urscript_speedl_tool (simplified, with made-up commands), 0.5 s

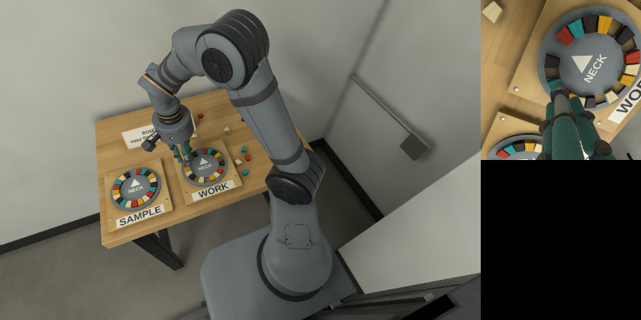R -180 629 431, 0 100 0, 100 0 5, 22. Base. Head -22 56. Camera 682, 0 83 56, 100 0 0

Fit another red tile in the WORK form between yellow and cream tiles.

speedl(in_tool([0.162, 0.017, -0.091, -0.01, 0.00, -0.37]), a=5)
rq_move(168)
set_base([0.000, 0.000, 0.000])
set_head([0.00, 0.00])
